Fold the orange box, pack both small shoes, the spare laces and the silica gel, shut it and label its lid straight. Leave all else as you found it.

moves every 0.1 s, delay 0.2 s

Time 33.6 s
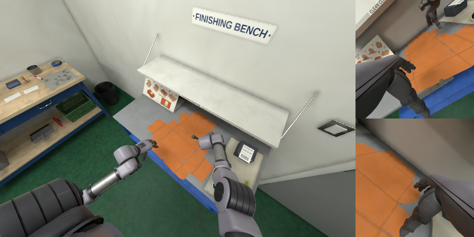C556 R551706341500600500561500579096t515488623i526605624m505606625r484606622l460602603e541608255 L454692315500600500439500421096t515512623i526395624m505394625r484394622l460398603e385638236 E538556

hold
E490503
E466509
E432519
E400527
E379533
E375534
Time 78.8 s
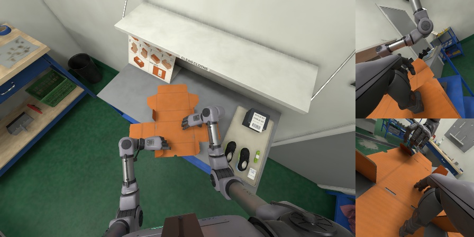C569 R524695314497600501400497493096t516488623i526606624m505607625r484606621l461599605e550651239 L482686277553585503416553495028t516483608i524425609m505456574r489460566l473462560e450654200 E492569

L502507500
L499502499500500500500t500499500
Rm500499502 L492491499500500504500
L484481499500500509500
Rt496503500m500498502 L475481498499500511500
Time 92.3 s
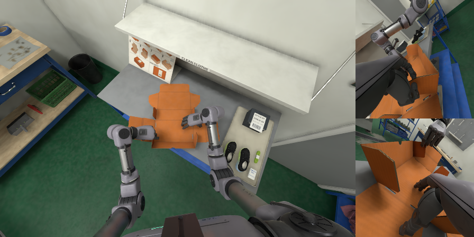C569 R523695315497600502400497495096t517489622i526606624m505608625r484606621l461601604e550651239 L462680294517598514402517497000t515461607i521448609m505455562r488458556l472460550e450653214 E492569

Rt495504500m500490503 L499516505498501500500
L498513500
Rm500489502 L498511496
hold
Rm500488502
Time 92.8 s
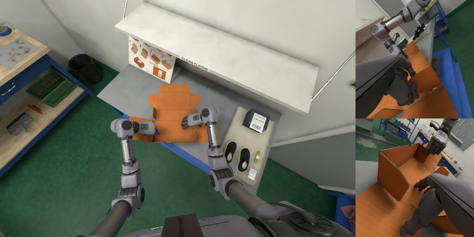C569 R523695315497600501400497495096t515490623i526606624m505608625r484606621l461601604e549651238 L462685301517598512402518497000t514460607i521448609m505455562r488457556l472460550e450652221 E492569

Rt496504501
Rm500488503
Rm500488503 Li499518486
Rm500488503
Rt497504500
hold
Rt498504500m500487503 L498509493t502492496i499510494
Rt498504501 L498508493t500499500i500501500
Rt499504501 L497506493t500501500i500499500
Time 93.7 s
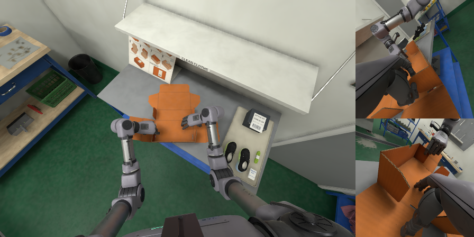C569 R523695315497600501400498494096t514489622i526606624m505608625r484606621l461601604e549651239 L462685301517598512402517497000t514460607i521448609m505455562r488457556l472460550e450652221 E492569

L497503493
L497497499500501501500t500502500i500499500
Rm500487503 L498492505501503502500i500499500
R502509493498501497500t500505501 L499487515502506502500t500506501i500495500m500500501
R500500492498504497500t500504501m500486504 L498484525503508502500t501509501i501490500m500501505r500502504l500501504
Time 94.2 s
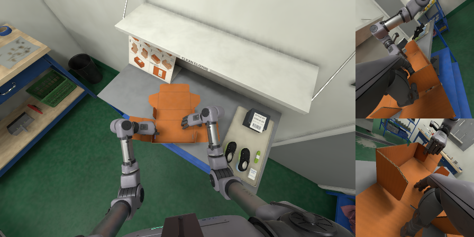C569 R523695315497600502400497495096t514488622i526606624m505607625r484606621l461601604e549651239 L461685301516598512401517498000t514462607i522446609m505455562r488457556l472460550e449652221 E492569

R499495487498504497500 L497486535503508503500t501512501i501488500m500501506r500501505l500501505
R500495479t502498501m500491502 L497492544503507503500t501509502i501490501m500500506r500501505l500501505
R500497478t502496500m500500499 L497497549503506502500t501505501m500500506r500501505l500501504
R500499480m500510498 L496500550503506503500m500500505r500501505l500501504
R499500487m500512497 L496506546503505503500m500501504r500501504l500501503
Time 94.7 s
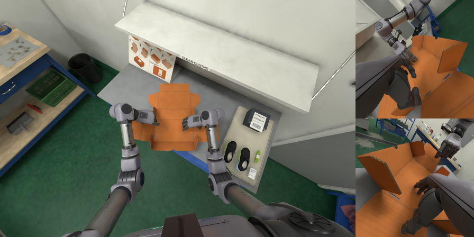C569 R523693309499600500400499500093t514492623i526606624m505594629r484606621l461601604e547652234 L460678317514598515401512512014t515474608i523434609m505456568r488458560l473461555e449645240 E492569

Rt500499500 L498514541502503501500r500501502l500501502
L499519532502501501500r500501501
L499519522501500501500
Rm500501500 L500515513
L499507505
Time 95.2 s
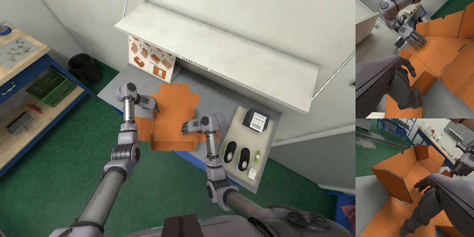C569 R523693304500600500400500499096t515488623i526606624m505606625r484606621l461601604e546653228 L458683342512598517402509520017t515476609i523431610m505457574r489460566l473462559e446625266 E492569

hold
hold
hold
hold
hold
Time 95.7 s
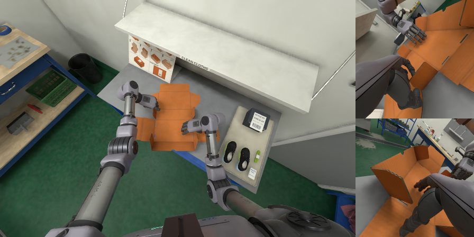C569 R523693304500600500400500499096t515488623i526606624m505606625r484606621l461601604e546653228 L458686344512598517402508520017t515476609i523431610m505457574r489460566l473462559e445623268 E492569

L501501500
L501501501
hold
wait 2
R501503500 L501500499t500498500i500502500
R501506500 Lt500495500i500505500
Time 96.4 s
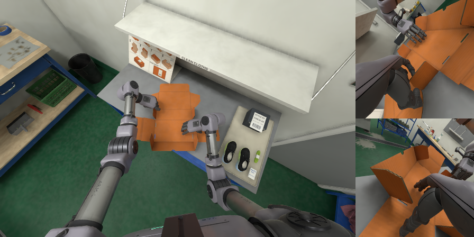C569 R523693304500600500400500499096t515488623i526606624m505606625r484606621l461601604e546653228 L458686344512598517402508520017t515476609i523431610m505457574r489460566l473462559e446623269 E492569

R501509499
R500510500 L501501500i500505500
R500511500 L503501500i500505500
R500513499 L503500500t500499500i500505500
R500513499 Lt500498500i500505500
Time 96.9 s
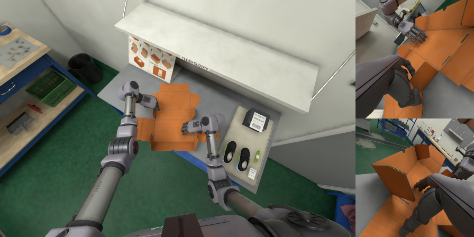C569 R523695304499600500400499499096t515488623i526606624m505606624r484606621l461601604e547653228 L459686344512598517402508520010t516471609i522436610m505457574r489460566l473462559e446623268 E492569

Rm500500502 Lt500497500i500505500
Lt500496500i500505500
Rm500501503 Lt500496500i500505500
Lt500496500i500505500
Rt499502501 Lt500496500i500504500
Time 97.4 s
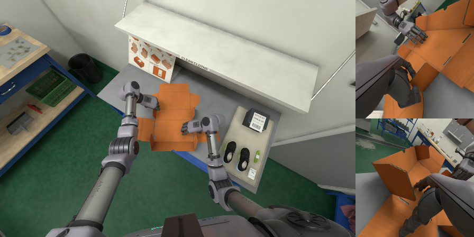C569 R523695304497600501400497498096t516487623i526606624m505606624r484606621l461601604e548653228 L460686344512598517402508520003t516468609i522444610m505457574r489460566l473462559e446623268 E492569

Rm500501503 L499499500t500499499
Lt501493496i500507495m500500499r500500499l500500499
L498499499t502486491i499513489m500500497r500500497l500500497
Lt503480488i499518485
Rt498502501 Lm500500497r500500497
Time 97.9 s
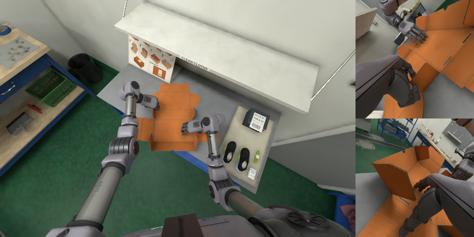C569 R523695304496600501400496498096t516487623i526606624m505606625r484606621l461601604e548653228 L460686344512598517402509520000t516465609i521449610m505457573r489460565l473462559e446623268 E492569

Lt503479488i499519485m500500497r500500497l500500498
Rm500502502 Lm500500497l500500498
Lm500500497r500500497l500500498
L499498499i499520484m500500497r500499497l500499498
Rt498503501 L499496497501500500500
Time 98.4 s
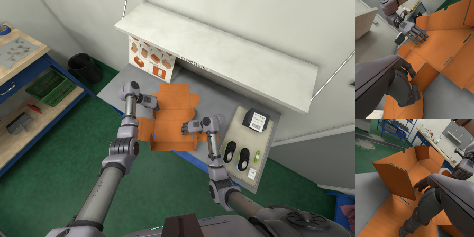C569 R523695304496600501400496498096t515487623i526606624m505606625r484606621l461601604e548653228 L460686344512598517402509519000t516464609i521448610m505457568r489460561l473462555e446624268 E492569

L499493494m500500497r500499498l500499498
L499490492501499500500
L500489490502499500500i499520483m500499498r500499498l500499498
L500489487502499500500
Rm500500502 L500489486502498500500
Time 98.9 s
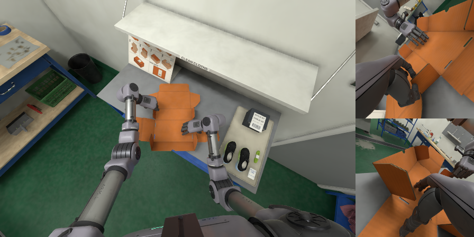C569 R523695304496600501400496498096t515488623i526606624m505608625r484606621l461601604e548653228 L460683342512597519402509517000t516464609i521448611m505457564r488459557l473461552e447629263 E492569

L500490484502498499500
L500492481502498499500
L499495479502498499500
Rm500499502 L500498478501498499500
L500501478501498499500t504481489i499520481m500499499r500499500l500499500
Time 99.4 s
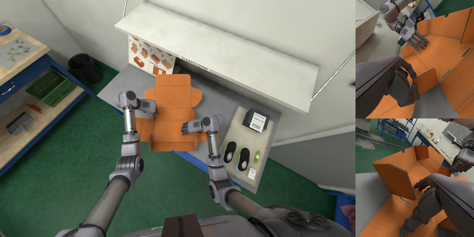C569 R523695304496600501400497498096t515488623i526606624m505607625r484606621l461601604e548653228 L460679333511596525401509512000t515463608i521449611m505456563r488458556l472461551e449638252 E492569

L500505477502498499500
L500508476502498499500
L500512476501498499500
L500515477501498499500
L501515479501498500500
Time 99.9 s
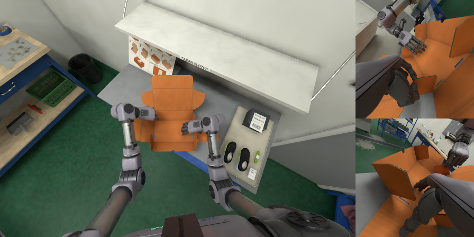C569 R523695304496600501400496498096t515488623i526606624m505607625r484606621l461601604e548653228 L460679323512594531401510507000t515463607i521449610m505455563r488457556l472460551e450646238 E492569

L501515483501498500500
Rt499503501m500499501 L501514487500499499500i499518484
L501511491500500499500
L501508495
Rm500499502
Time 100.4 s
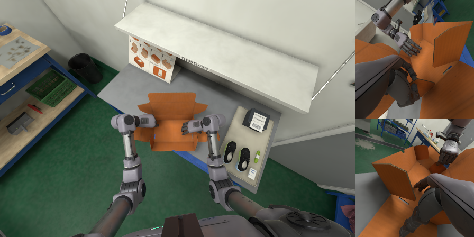C569 R523695304496600501400496498096t515487623i526606624m505607625r484606621l461601604e548653228 L460684315511593535401511502000t515463607i521450609m505455563r488457556l472460551e451651226 E492569

hold
hold
R504504498t500504501
R507494496499501497500
R510482491498500503500
R511472487496500510500t500499500m500499500
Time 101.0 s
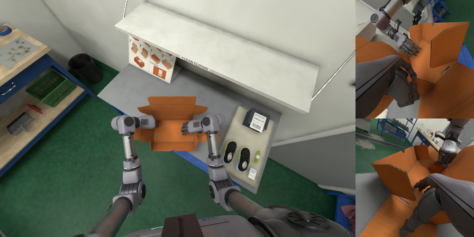C569 R524694304498600501400498499096t515490623i526606624m505608626r484606621l461601604e549653227 L460684314511593535401511502000t514463607i521450609m505455563r488457556l472460551e451651225 E492569

R511474482495499516500t500497499m500500499
R509480479494498521500m500501499
R508485478493497523500m500501499
R507487480494498522500
R505490484495499517500
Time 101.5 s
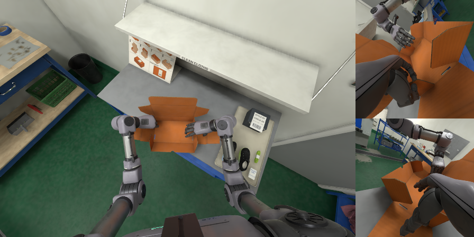C569 R527683296476597494403476498096t515489623i526606624m505606626r484606621l461601604e569654224 L460684314512593535401511502000t514463607i521450609m505455563r488457556l472460551e451651225 E492569

R503493489496499512500
R502496494497500507500
R501499498499500503500
R500500499
Lt506482491i499518485
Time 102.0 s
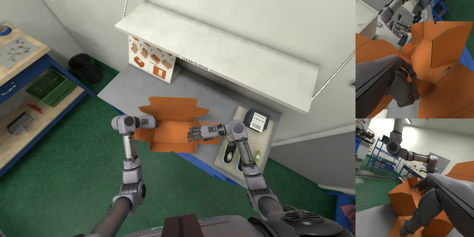C569 R529678289451586485413451499096t515488623i526606624m505606625r484606621l461601604e589649220 L460685314512593535401511503000t514463607i521450609m505455563r488457556l472460551e451651225 E492569

hold
Rt501500500i500501500
Rt520512503i501507497m500504499r500501500
Rt550541496i502517492m500515497r499509497l499504498
Rt559571478i504531479m500532489r498521491l498508495
Rt535588458i503530478m500538481r497526486l497515489
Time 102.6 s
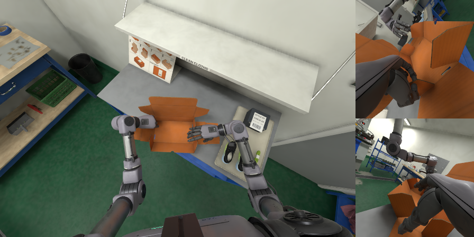C569 R528677288451586485413450499096t526493625i526608623m505609625r484607621l461601604e589649220 L460685314512593535401511503000t514463607i521450609m505455563r488457556l472460551e451651225 E492569

Rt492580455m500529481r497527481l497515487
Rm500514488l497514485
Rt479522488i500503496m500506494r499510491l498508491
Ri500503496r500504496
R500504497
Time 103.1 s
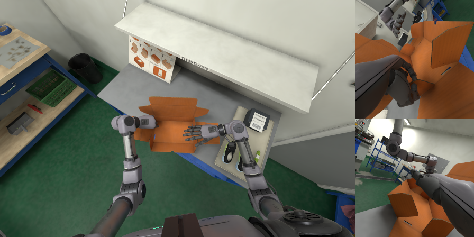C569 R528677288451586485413450499030t561601576i530641601m505651604r480642600l456619589e589649220 L460685314512593535401511503000t514463607i521450609m505455563r488457556l472460551e451651225 E492569

R499516486500503500500i500503496
R498526479500505500500
R498526484
R499521496
R499515503
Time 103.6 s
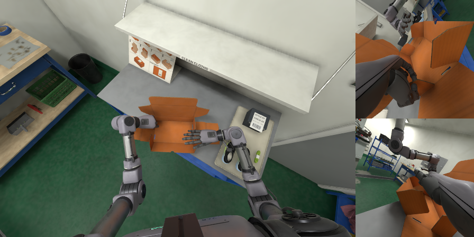C569 R528685283450586487413450503028t556604574i530640601m505653602r480645598l456620588e588649214 L460685314512593535401511503000t514463607i521450609m505455563r488457556l472460551e451651225 E492569

R499511506
R500508517
R501506527
R500506527501501499500
R499509522502502499500
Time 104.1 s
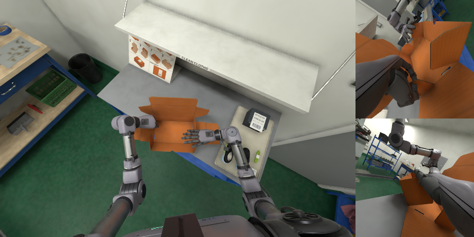C569 R527692288450585488414449502028t557604574i530640601m505653602r480645598l456620588e583651216 L460685314512593535401511503000t514463607i521450609m505455563r488457556l472460551e451651225 E492569

R499511517503502499500t498500501
R500512516504502499500 L501505499
R499513510t499499501 L502505499
R499513504t502499501
R500512498501500499500t502499501 L502505498
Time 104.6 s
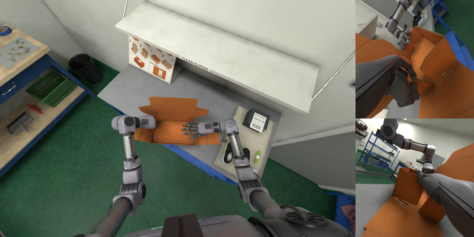C569 R527693300449586492414449503027t552605574i530640601m505653602r480645598l456620588e580651227 L460685314512593535401511503000t514463607i521450609m505455563r488457556l472460551e451651225 E492569

R500511494500499499500t504498501
R500511492499499498500t506497501l500502497
R499512491499499498500t508497501
Rt510496501l500502497 Li499518484
R501512491t511496501
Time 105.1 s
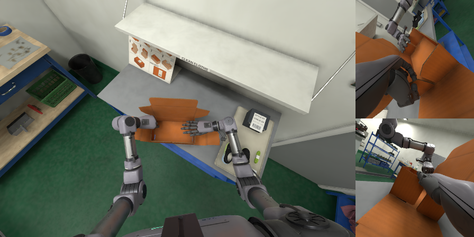C569 R526694302449586490414449503025t547606574i530640601m505653602r480645598l456621587e578651230 L461685314511593535401511503000t514463607i521450609m505455563r488457556l472460551e452651225 E492569

Rt512496500l500501497
Rt513495500l500501497
Rt513495500l500501496 L501504498t505487494i499514489
Rt514494500 L501503498t502496498i500504497
Rt515494500l500499498 L501502497t500501500i500499500
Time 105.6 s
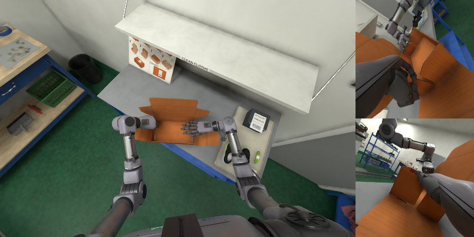C569 R526694301449585489414449503026t550606574i530640601m505653602r480645598l456622586e578651230 L461685314511593535401511503000t514463607i521450609m505455563r488457556l472460551e452651225 E492569

Rt512494500l500501497 L500501497
Rl500501499 L499499498t500501500i500499500
L498491497t500501500i500499500
Rt509495501r500501499l500500502 L496482496t500504500i500496500
Rt507497501 L495471496499500500500t501508501i501490500m500501504r500501503l500501503
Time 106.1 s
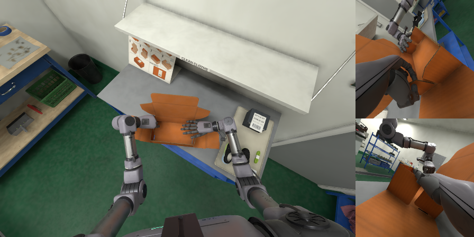C569 R526695301450586489414450503030t560602574i530640601m505653602r480645598l455624581e578651230 L461684314512593534401511503000t514465608i521449609m505455563r488457556l472460551e452651225 E492569

Rt505497501r500501498l500499503 L492463494497501497500t501510501i501487501m500501506r500501505l501502505
Rt504497501l501498503 L481459490493502491500t501511501i501486501m500500506r500501505l501502506
Rt501498501r500499501l501497504 L470462487488504485500t500510501i501488501m500500506r500501505
Rt500499501 L463466486485506481500t500511502i501489500m500501505r500501505l500501503
Rt500500501l501497504 L464471487485506480500t500507500m500501504r500501504
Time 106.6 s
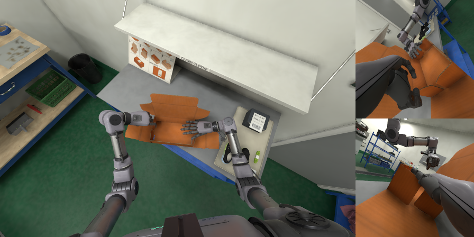C569 R526695301450586490414450503032t564600574i530640601m505653602r480646596l455624582e578651230 L456665311521594528402520504017t515477609i523434610m505455569r488458561l473462557e443650228 E492569

Rt499501501l501497504 L469476488487505482500t500503499
L475482490489504486500t500499499m500500502l500500501
Rt501499500 L486491494494502492500m500500501
Rt499500500 L495498497
hold
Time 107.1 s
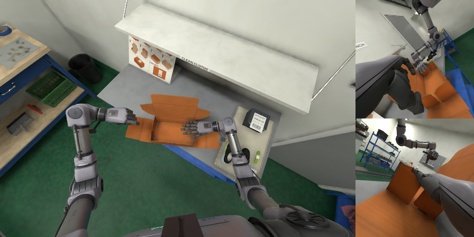C569 R526695301450586490414450502029t558603575i530640601m505653602r480645598l456622585e578651229 L441651305549587504413549505029t515484609i523425610m505457574r489460566l473463559e409639230 E492569

hold
Rl501498503
hold
L500501497
Rl500499502 L500502497
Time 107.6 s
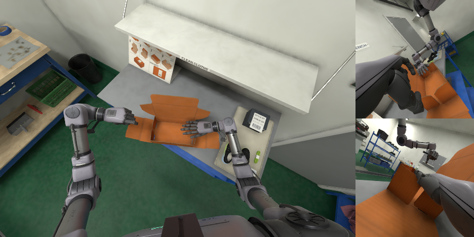C569 R526695301450586491414450502028t555604574i530640601m505653602r480645598l456622585e578651229 L440651305550586503414550505028t515483609i523425610m505457574r489460566l473463559e408639230 E492569

hold
hold
Rl500498502 L500500498
hold
R499510494l501498503 L499501498
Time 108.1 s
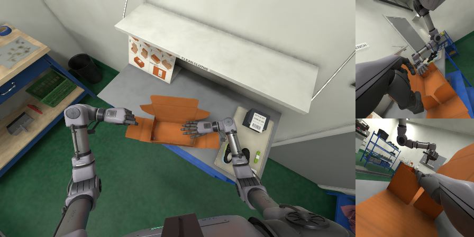C569 R526695301450586491414450501028t555604574i530640601m505653602r480645598l455623584e578651229 L441651304550586503414550505028t515483609i523425610m505457574r489460566l473463559e408639230 E492569

R498510495 L497501497499499500500 B500500497
R496510495497499500500 L495500495 B500500494
R494510496497498500500t503499500l500499501 L493500494500498500500 B500500491
R492510496497498499500t503499500l500499501 L491500493 B500500489
R490510496497497499500 L489501491500497500500 B500500486
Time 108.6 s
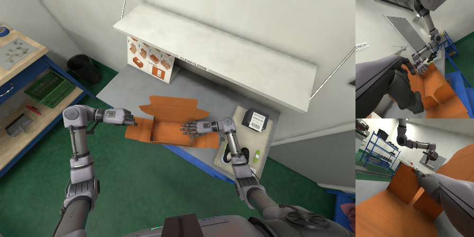C569 R525695301449586491414449500028t555604574i530640601m505653602r480645598l456622585e577652230 L439651303550586503414550503028t515483609i523425610m505457574r489460566l473463559e406638228 E492569

R488510497497497499500l500498501 L488501491500496500500 B500500484
R487510497497497499500l500499500 L487500489500496500500 B500500482
R486510497497496499500l500499500 L486500488500496500500 B500500480
R485510497497496499500t501499500l500499499 L485501488500496500500 B500500479
R484510497497496499500t501500500l500500498 L485501487500496500500 B500500478
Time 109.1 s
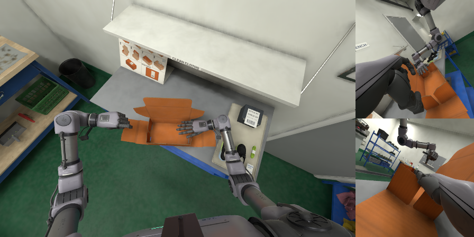C569 R519694302450586488414449495028t556604574i530640601m505653602r480645598l456622586e570652233 L433651299550587507413550498028t515483609i523425610m505457574r489460566l473463559e398636220 E492569

R484510496497495499500t502499500l500501497 L485500486500496500500 B500500478
R484510496496495499500t502499500l500501496 L485500486500495500500 B500500477
R485510496496496499500t500499501l500502496 L486501487500495500500 B500500478
R485510495497496499500t499500501l500502496 L487501486500496499500 B500500479
R485508495498496499500t500500501l500501497 L487500486500496499500 B500500479
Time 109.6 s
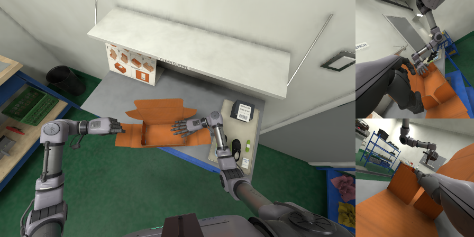C569 R510695303451586483415449488028t554604574i530640601m505653602r480645598l455623584e561652238 L425651293549587511414550490028t515483609i524425610m505457574r489460566l473463559e387628208 E492569

R486508495499496499500t499500501 L487500487500496500500 B500500481
R488508495500496499500 L489501489499497500500 B500500483
R490507495500497499500t501499500l500499502 L492501490500498500500 B500500485
R492507496500498499500i500503496l501498503 L493500491500498500500 B500500488
R494507495500498499500t502499500 L494500492500498500500 B500500491
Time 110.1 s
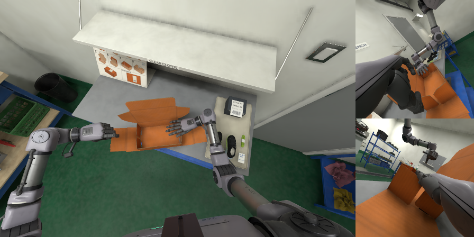C569 R503695303453586479415449483027t551605575i530640601m505653602r480645598l455625579e553651242 L418651287548586514415550484028t515483609i523425610m505457574r489460566l473463559e378618199 E492569

R496507495t502500500l501498503 L496501494 B500500493
R498508495t501500501l501498503 L498501496500499500500 B500500495
Rl501498504
R500507495t502498500
Rt500499500l501498504
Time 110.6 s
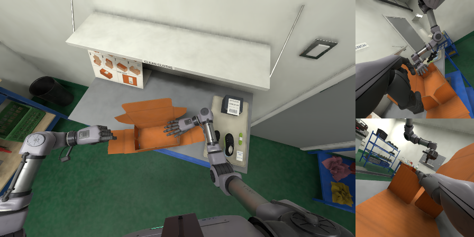C569 R500695303454586478416450481027t551605575i530641601m505653602r480645598l455623582e550650243 L416651284548587516415550482028t515483609i524425610m505457574r489460566l473463559e374611196 E492569

Rt503499500
Rt506498500l501498503
Rl501498504
Rt502499500
Rt503499500
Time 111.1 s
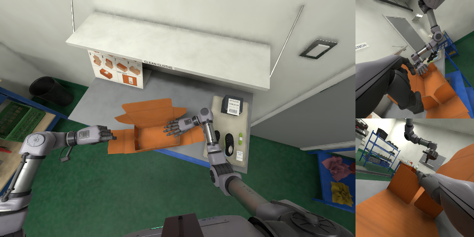C569 R500695303454586479416450480027t551605574i530641600m505653602r480645598l456622584e550650243 L416651284548587516415550482028t515483609i524425610m505457574r489460566l473463559e374611196 E492569

Rl501496504
R502510494497500499500t501500500l501495505
R500500498500500500500
Rt501500500l500499501
Rt499500500
